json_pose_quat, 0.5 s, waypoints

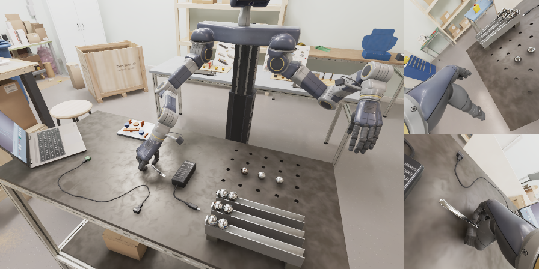R 671 -192 -3, -7 -18 -98, 97 -26 -2, 12, tips 17 28 106, 18 66 107, 6 44 74, -10 40 66, -22 39 60. L 431 534 205, 0 0 -100, -100 0 0, 96, tips 15 12 123, 21 -106 124, 4 -106 125, -13 -107 122, -28 -104 102. Base. Camera 1225 306 645, -76 -34 -56, -41 91 1
{"right": {"position": [0.671, -0.192, -0.003], "rotation": [0.052, 0.789, 0.606, -0.084], "gripper": 0.012, "thumb": [0.017, 0.028, 0.106], "index": [0.018, 0.066, 0.107], "middle": [0.006, 0.044, 0.074], "ring": [-0.010, 0.040, 0.066], "little": [-0.022, 0.039, 0.060]}, "left": {"position": [0.431, 0.534, 0.205], "rotation": [0.001, 0.707, -0.707, 0.000], "gripper": 0.096, "thumb": [0.015, 0.012, 0.123], "index": [0.021, -0.106, 0.124], "middle": [0.004, -0.106, 0.125], "ring": [-0.013, -0.107, 0.122], "little": [-0.028, -0.104, 0.102]}, "base": [0.000, 0.000, 0.000]}

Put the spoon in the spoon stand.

{"right": {"position": [0.671, -0.190, 0.004], "rotation": [0.049, 0.789, 0.607, -0.082], "gripper": 0.006, "thumb": [0.017, 0.033, 0.106], "index": [0.018, 0.062, 0.108], "middle": [0.007, 0.044, 0.074], "ring": [-0.010, 0.040, 0.067], "little": [-0.021, 0.039, 0.060]}, "left": {"position": [0.435, 0.507, 0.203], "rotation": [0.002, 0.685, -0.728, 0.000]}}
